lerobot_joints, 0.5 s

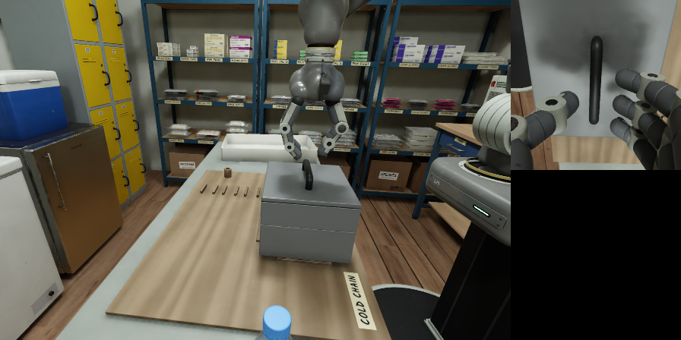R joints 9 3 -1 119 -16 68 -20, 471 -59 238, 1 3 -100, 99 -16 0, 36, tips 0 -30 176, 30 28 178, 0 29 178, -30 28 178. Torso joints 616. Base. Camera 620 499 418, -4 -92 -39, -100 4 2
{"j1.pos": 8.5, "j2.pos": 3.2, "j3.pos": -0.9, "j4.pos": 119.1, "j5.pos": -16.2, "j6.pos": 67.6, "j7.pos": -20.1, "grip.pos": 23, "thumb_x.pos": 0.0, "thumb_y.pos": -30.4, "thumb_z.pos": 176.1, "index_x.pos": 30.3, "index_y.pos": 28.3, "index_z.pos": 178.1, "middle_x.pos": 0.0, "middle_y.pos": 28.5, "middle_z.pos": 178.3, "ring_x.pos": -30.3, "ring_y.pos": 28.5, "ring_z.pos": 178.1, "t1.pos": 616.1, "forward.pos": 0.0, "left.pos": 0.0, "turn_left.pos": 0.0}

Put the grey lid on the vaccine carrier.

{"j1.pos": 8.4, "j2.pos": -0.4, "j3.pos": -1.0, "j4.pos": 113.1, "j5.pos": -20.6, "j6.pos": 79.6, "j7.pos": -23.7, "grip.pos": 24, "thumb_x.pos": 0.0, "thumb_y.pos": -30.2, "thumb_z.pos": 176.0, "index_x.pos": 30.3, "index_y.pos": 28.5, "index_z.pos": 178.0, "middle_x.pos": 0.0, "middle_y.pos": 28.9, "middle_z.pos": 178.3, "ring_x.pos": -30.3, "ring_y.pos": 28.9, "ring_z.pos": 178.0, "t1.pos": 616.0, "forward.pos": 0.0, "left.pos": 0.0, "turn_left.pos": 0.0}
